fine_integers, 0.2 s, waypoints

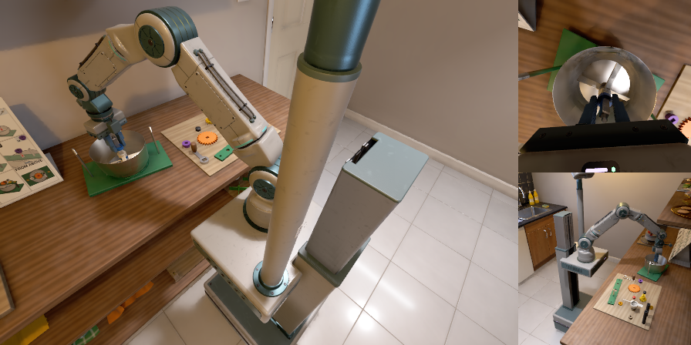R 603 206 111, 1 0 -100, 31 -95 0, 27. Base. Camera -166 336 678, 43 -52 -74, -72 -69 6
60284,20567,11100,-31001,-4940,-124,2666,0,0,0

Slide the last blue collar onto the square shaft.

60288,20580,9186,-30997,-4951,-168,0,16,0,2
